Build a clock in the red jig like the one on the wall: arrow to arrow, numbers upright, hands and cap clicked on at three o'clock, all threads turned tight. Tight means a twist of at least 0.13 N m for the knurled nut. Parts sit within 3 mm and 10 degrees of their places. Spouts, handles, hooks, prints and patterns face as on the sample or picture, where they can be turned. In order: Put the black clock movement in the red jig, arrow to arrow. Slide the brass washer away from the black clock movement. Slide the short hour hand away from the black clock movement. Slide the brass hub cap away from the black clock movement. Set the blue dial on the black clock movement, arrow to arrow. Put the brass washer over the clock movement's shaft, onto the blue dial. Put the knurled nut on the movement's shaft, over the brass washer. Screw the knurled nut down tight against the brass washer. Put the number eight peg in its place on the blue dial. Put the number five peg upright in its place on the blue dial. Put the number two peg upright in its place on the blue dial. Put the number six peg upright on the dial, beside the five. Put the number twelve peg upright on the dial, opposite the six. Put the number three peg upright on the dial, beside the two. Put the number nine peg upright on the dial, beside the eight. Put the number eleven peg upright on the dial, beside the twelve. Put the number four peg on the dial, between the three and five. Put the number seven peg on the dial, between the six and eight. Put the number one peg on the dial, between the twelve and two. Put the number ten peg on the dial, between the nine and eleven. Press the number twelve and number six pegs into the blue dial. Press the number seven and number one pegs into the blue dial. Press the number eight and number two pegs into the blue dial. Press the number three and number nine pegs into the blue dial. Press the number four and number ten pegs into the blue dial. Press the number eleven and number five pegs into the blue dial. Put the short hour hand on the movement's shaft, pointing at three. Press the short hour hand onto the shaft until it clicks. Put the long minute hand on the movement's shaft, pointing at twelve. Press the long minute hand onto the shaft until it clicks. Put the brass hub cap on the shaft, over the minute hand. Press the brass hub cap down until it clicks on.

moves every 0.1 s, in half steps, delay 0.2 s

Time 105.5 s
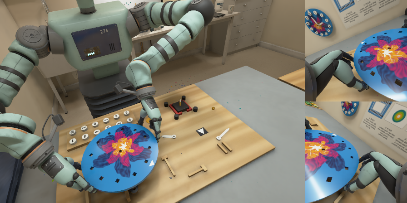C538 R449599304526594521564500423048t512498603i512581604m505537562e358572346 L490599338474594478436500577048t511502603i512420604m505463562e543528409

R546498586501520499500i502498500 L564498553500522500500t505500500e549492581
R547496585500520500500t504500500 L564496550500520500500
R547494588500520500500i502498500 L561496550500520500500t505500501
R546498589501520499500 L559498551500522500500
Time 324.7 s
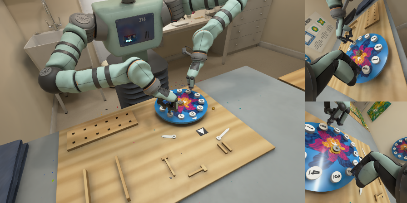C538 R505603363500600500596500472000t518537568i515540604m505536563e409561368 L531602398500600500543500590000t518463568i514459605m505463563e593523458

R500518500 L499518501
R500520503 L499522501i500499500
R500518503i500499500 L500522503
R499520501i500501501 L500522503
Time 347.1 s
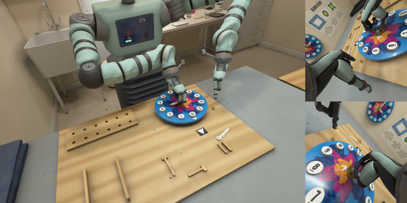C538 R517608381501600499533499406000t514533587i516546588m505537554e441563372 L556602390501600500528500596059t513509603i512413604m505463563e595518465

R497490500t500500501i500499500m500499501 L499486499t500488496i500511493
R489462494501494501500t500499500i500501500 L497476497500498500500t500486489i500511490
R476430487500484500500t500498499i500502499 L496468496500496500500t500488487i501510486
R448436472500466500500t500496500i499506501m500500501 L492470486500490500500t500489490i501509491
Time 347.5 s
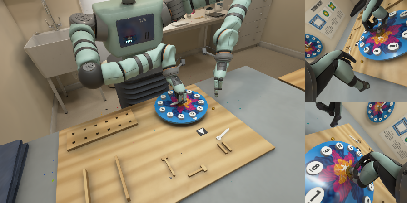C538 R517604380500600500535500406000t514532588i517545588m506537554e440561370 L557600389500600500527500596040t513497600i513426600m505463563e594516466

R419466450500448500500t500494502i499506502m500500504 L491480470500480500500t501489495i501510496
R404488436500436500500t500494503i498506503m500500505 L489492453500472500500t501490498i501510499
R400498432500432500500m500500505 L489496442499468499500t501492500i501506500
R411506441500438500500t500497501i499503501m500500504 L492498439499464499500t500496499i500504499m500500499
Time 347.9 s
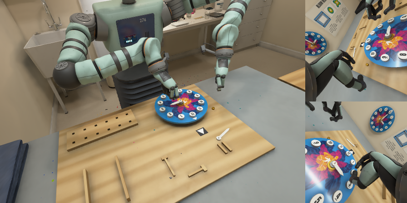C538 R505596372500600501560500420003t514528588i516551589m506537557e424558366 L556596385500600500516500599023t514485591i514436591m505463563e593515463

R426512454500448500500i500502501m500500503 L492498439500462500500t499503500i500502500m500500499
R453520470500466500500 L492498439499462501500t500501500i500504500m500501500
R479528487500484500500 L492498436497462500500t500499501m500500501e458504435
R494524497 L492498436499462499500t500497500
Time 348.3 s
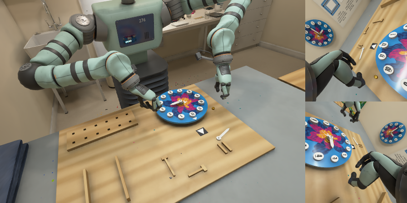C538 R487598359500600501588500452009t514524590i515555591m506536561e393557370 L554596371500600501489499599017t514482590i514442591m505463562e588517451

Rt500500501 L490498437499462499500t500496500
L490500437499462499500t501492497i502508497m500500498
L492496436499462499500t501498500i500500501m500500499
L492504442499464499500t500496499i500504499
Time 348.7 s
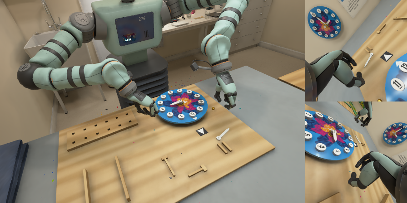C538 R485602358500600501590500456009t514524591i515555592m505537562e390558372 L552596354500600500458500591010t514477590i515446591m505463562e576518434

L494516450499470499500t500502501i499496501m500500501
L497526465499478499500
L498534480497486500500
L500536492
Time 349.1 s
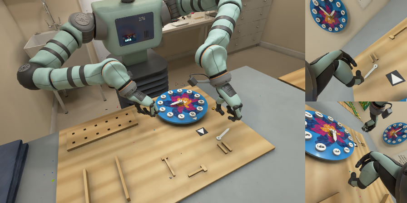C538 R485602358500600501590500456009t514524591i515555592m505537562e390558372 L550600343500600501438500579009t514476590i515445591m505464562e565524424

L500530497500498500500
L500526503
L500524503e492518491
R500498503 L500522503e492512494
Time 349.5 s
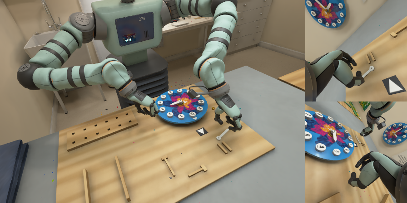C538 R485602358500600501590500456009t514524591i515555592m505537562e390558372 L550606341500600500436500577010t514477590i515444591m505463562e562529422

L500514503e495514494
L500504503
L501502504
hold
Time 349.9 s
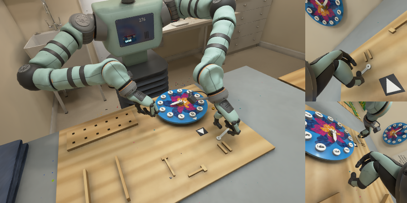C538 R485602358500600501590500456009t514524591i515555592m505537562e390559372 L550611341500600500436500577010t514477590i515444591m505463562e561531421

hold
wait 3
R503496503 L501496504
hold
hold
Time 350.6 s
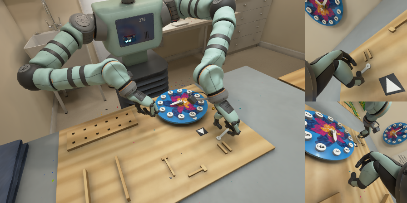C538 R485602358500600501590500456009t514524591i515555592m505537562e390559372 L550611341500600500436500577010t514477590i515444591m505463562e561532421

L501500504
L500510503
L500522503
L500524503499502499500
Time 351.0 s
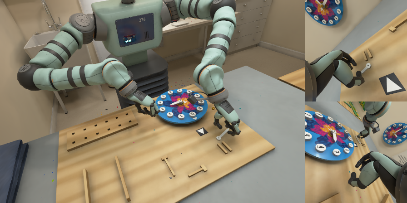C538 R485602358500600501590500456009t514524591i515555592m505537562e390559372 L550612341500600500436500577010t514477590i515444591m505463562e561532421

L500518503
L498508504
hold
hold
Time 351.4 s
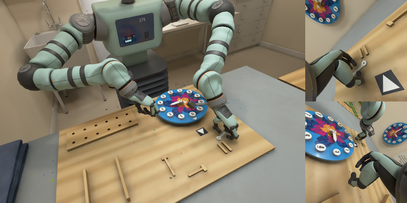C538 R486602358500600501590500456009t514524591i515555592m505537562e390559372 L550617341501600500436500577010t514477590i515444591m505463562e561536420

hold
Lt500495500i500504500
hold
Li500504500
Li500504500
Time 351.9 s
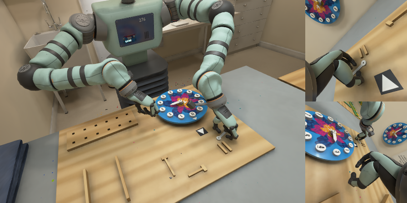C538 R485602358500600501590500456009t514524591i515555592m505537562e390559372 L550617342501600500436501577006t514474590i515447591m505464562e561536420

L500498503i500504500
Lt500499500i500505500
Lt500498500i500505500
Lt500497500i500505500
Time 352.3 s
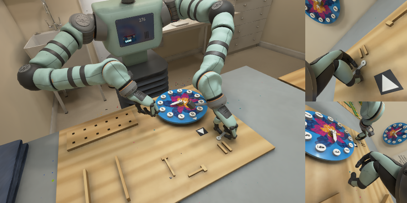C538 R485602358500600501590500456009t514524591i515555592m505537562e390559372 L550617341501600500436501577002t514472590i515451591m505464562e561536420

Lt500496500i500505500
Lt500500499i500501499
L500498503t501498498i501503498m500500498
Lt501497497m500500497
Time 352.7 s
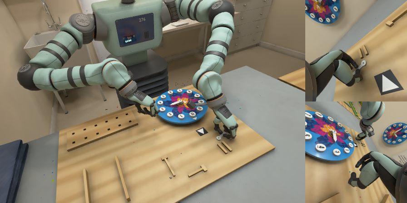C538 R485602358500600501590500456009t514524591i515555592m505537562e390559372 L550617341501600500436501577000t514470591i515454592m505464562e561536420

Lt501496498i501504498
L500496503t500496499m500500497
L500494503m500500497
hold
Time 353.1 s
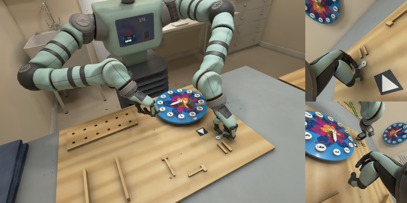C538 R485602358500600501590500456009t514524591i515555592m505537562e390559372 L550617341501600500436501577000t515471590i516454592m505463559e561536420

L500484503m500500497
L500466503
L500446506500504500500
L495428510500510500500
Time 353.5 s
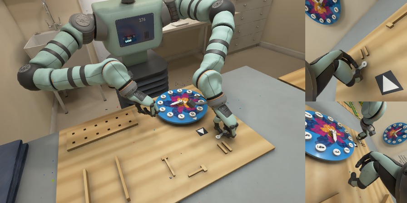C538 R485602358500600501590500456009t514524591i515555592m505537562e390559372 L550615341501600500436501577000t515471591i516454592m505463556e561535420

L485432522501528501500e528452523
L469452537501554501500e542464532
L462474547500570500500e550478541
L459492550500574500500
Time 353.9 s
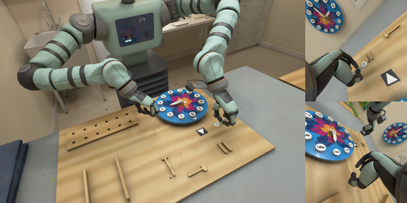C538 R485602358500600501590500456009t514524591i515555592m505537562e390558372 L546601346500600500456500590000t515471591i516454592m505463555e568523426

L459498550501576501500
L457500551501576501500
L457498551501576501500
L457500551501576501500
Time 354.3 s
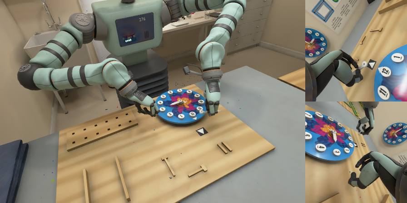C538 R486602358500600501590500456009t514524591i515555592m505537562e390559372 L537600356501600500511500599000t515471591i516454592m505463555e577522434

L457500551501576501500
R500498503 L456500550501576501500
L458500548500576500500
L459500547501574501500
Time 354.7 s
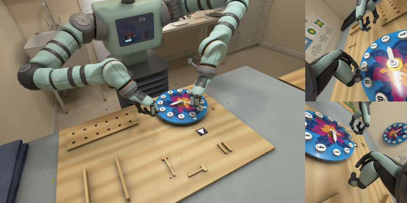C538 R485602358500600501590500456009t514524591i515555592m505537562e390559372 L528600366501600500563500578000t515471591i516454592m505463555e581524438

L465502541501562501500
L477510528501540501500
L488512514501520501500
L496504507
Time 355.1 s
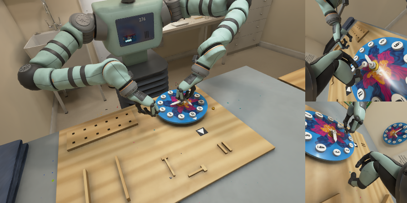C538 R486602358500600501590500456009t514524591i515555592m505537562e390559372 L521601374501600500590499544000t515471591i516454592m505463555e583534439

hold
L500498503
hold
L499500501503492497500
L497504500510480490500
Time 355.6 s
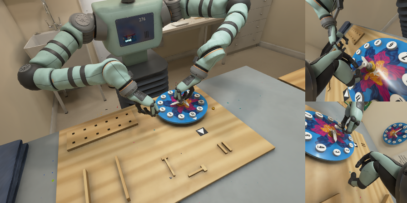C538 R486602358500600501590500456009t514524591i515555592m505537562e390559372 L520602375500600500591500541000t515471591i516454592m505463555e583535439

L499506501512478489500
L499504501506488495500
L500502503
L501502501
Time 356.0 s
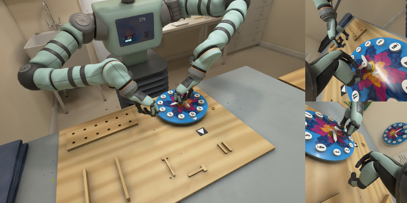C538 R485602358500600501590500456009t514524591i515555592m505537562e390559372 L520603375505600507585492551000t515471591i516454592m505463555e580531436

L500502503
hold
hold
hold
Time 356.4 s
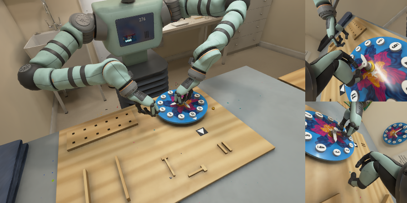C538 R486602358500600501590500456009t514524591i515555592m505537562e390559372 L520604375505600507585492551000t515471591i516454592m505463555e580532436

L501498501
L501502501
Le496502496
L499500501
L499500501
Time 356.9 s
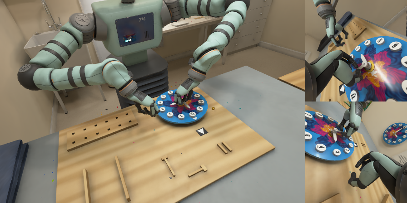C538 R486602358500600501590500456009t514524591i515555592m505537562e390559372 L520605375505600507585492551000t515471591i516454592m505463555e580532436

L498500504
L500500503
hold
L500498503
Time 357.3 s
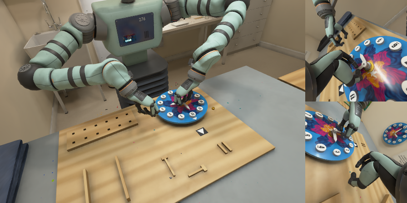C538 R486602358500600501590500456009t514524591i515555592m505537562e390559372 L520606375505600507585492551000t515471591i516454592m505463555e580532436

hold
hold
Lt500498499i500502499
Lt500500499i500501500
Lt500501500i500499500
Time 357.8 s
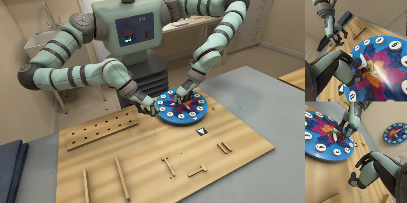C538 R486602358500600501590500456009t514524591i515555592m505537562e390559372 L520606375505600507585492551000t515471591i516454592m505463555e580532436

Lt500502500i500498500
Lt500503500i500497500
Lt500505500i499493500m500500503
Lt500503500m500500505
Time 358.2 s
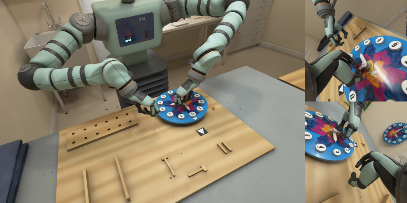C538 R486602358500600501590500456009t514524591i515555592m505537562e390559372 L520606375505600507585492551001t515472590i516453592m505463555e580532436

Lm500500505
Lm500500504
hold
Lm500500502
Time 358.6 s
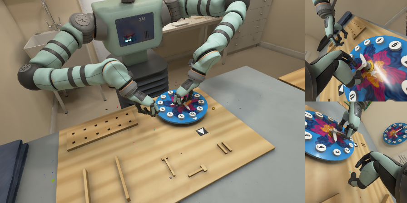C538 R486602358500600501590500456009t514524591i515555592m505537562e390559372 L520606375505600507585492551007t515475590i515447592m505464560e580532436

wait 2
L500490503t500495500i500505500
L498484504
L495484510497500503500i500505500
L492488518494500505500
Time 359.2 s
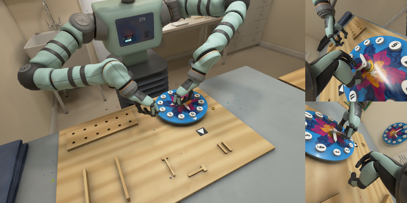C538 R486602358500600501590500456009t514524591i515555592m505537562e390559372 L520605375505600507585492551004t515473590i515449592m505464562e580531436

L494494522493500504500t500498500
L492498524493500504500t500501500
L494500520494500505500t501498498i501505497m500500499
L495502513t500499500i500501500m500499500
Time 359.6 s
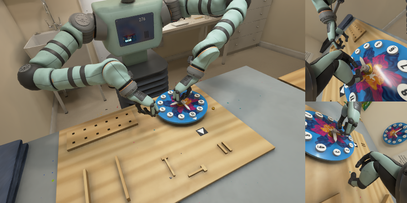C538 R486602358500600501590500456009t514524591i515555592m505537562e390559372 L519603378503600502586497552000t515470590i515452592m505464562e583530439

L497506506499502501500t500497499i500503499m500500499
L498508504t501493497i501506497m500500498
L500512503t500500501i500498501m500500501
L500516503
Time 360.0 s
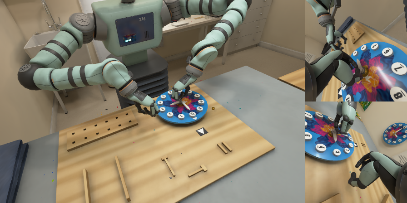C538 R486602358500600501590500456009t514524591i515555592m505537562e390559372 L518605380500600500586500551000t515468590i516455591m505463561e584532440

L500520503e496510493
L500524503i499495503
L499524501t500503503i499497503
Lt500500501i500500502m500500499
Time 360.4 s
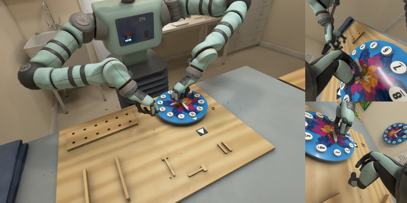C538 R486602359500600500590500456009t514524591i515555592m505537562e391559372 L518606380500600499586501551000t515467588i516455589m505463562e584532440

Lm500500498
Lm500500497
L501520504
L501504504t500501503i499496503m500500499
L503486503501498499500t499506504i498491504m500500502
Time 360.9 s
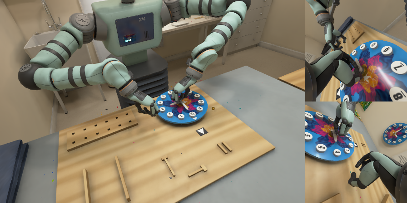C538 R486602359500600501590500456009t514524591i515555592m505537562e391559372 L518606380500600500586501551000t515468587i517456588m506463560e583532439

L514458500500490500500t499510504i498488503
L533438500499478499500t499509502i498490502
L564452498499458499500m500500501
L591478491500442500500
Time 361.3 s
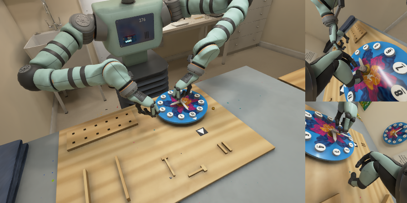C538 R486602358500600501590500456009t514524591i515555592m505537562e390559372 L522599379500600500581500558009t514476591i515445591m506463562e585526443

L604492487500434500500e517464542
L602500486500434500500e512478530
L584522490500446500500e509504516
L562544493499460499500
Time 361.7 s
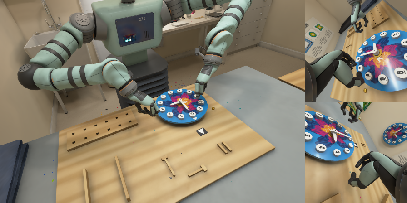C538 R486602358500600501590500456009t514524591i515555592m505537562e390558372 L540596377500600500551500586012t514478591i514443592m506463562e589519450

L534548495499478499500
L511550500500492500500
L501540501
L497530503
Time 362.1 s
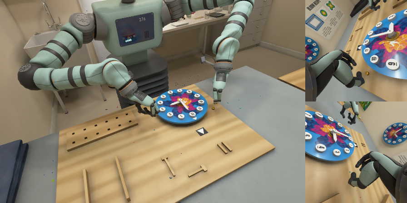C538 R486602358500600501590500456009t514524591i515555592m505537562e390559372 L552607375499600500528500596012t514478591i514443592m506463562e591525452

L497516503
hold
hold
hold
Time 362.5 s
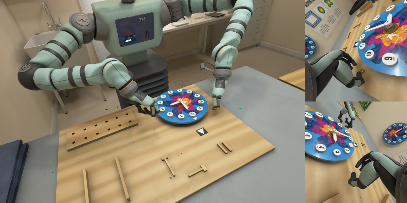C538 R486602358500600501590500456009t514524591i515555592m505537562e390559372 L552611375500600500528500596012t514478591i514443592m506463562e591528452

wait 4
L499510501
L499522501
L499524501
L499520501
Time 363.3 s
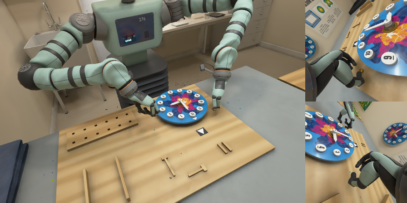C538 R486602358500600501590500456009t514524591i515555592m505537562e390559372 L552614375500600500528500596012t514478591i514443592m506463562e591531451

L499510501
hold
hold
Lt501495500i501505500
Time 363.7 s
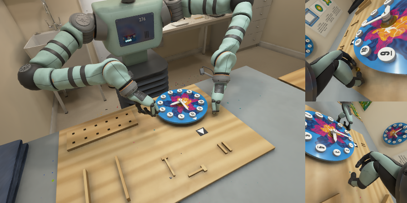C538 R486602358500600501590500456009t514524591i515555592m505537562e390559372 L552617375500600500528500596012t514478591i514443592m506463562e591533451

hold
Li501505500
Li500505500
Li500505500
L500498503t500499499i500505500
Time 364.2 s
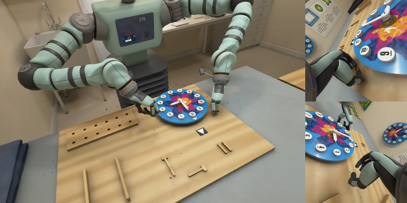C538 R486602358500600501590500456009t514524591i515555592m505537562e390559372 L551617375500600500528500596006t515474591i515448592m506463562e591533451

Lt500498499i501505500
Lt500500499i500501499
Lt500499499i500502499m500500498
Lm500500497
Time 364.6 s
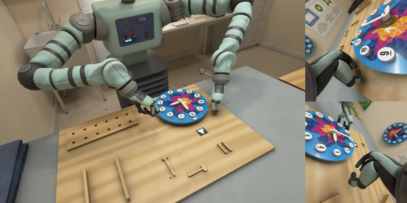C538 R486602358500600501590500456009t514524591i515555592m505537562e390559372 L551617375500600500528500596003t515473591i515452592m506463562e591533451

Lt500496499i500503499
L499496501m500500497
L499494501
Lm500500497
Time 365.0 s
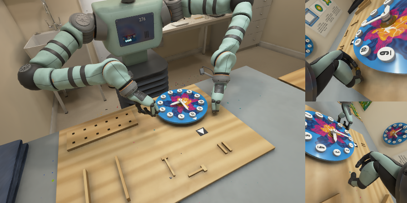C538 R486602358500600501590500456009t514524591i515555592m505537562e390559372 L552617375500600500528500596003t515473590i515452591m506463560e591533451

L500486503i501503499
L500472503
L497454503
L491434503e496448504
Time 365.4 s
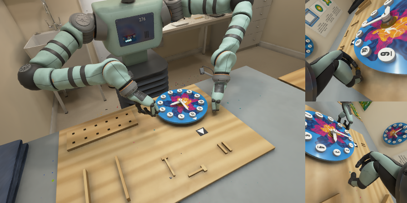C538 R486602358500600501590500456009t514524591i515555592m505537562e390559372 L552615375500600500528500596002t514473590i516452592m506463556e591531451

L470432506
L437446512
L408466516
L393486518
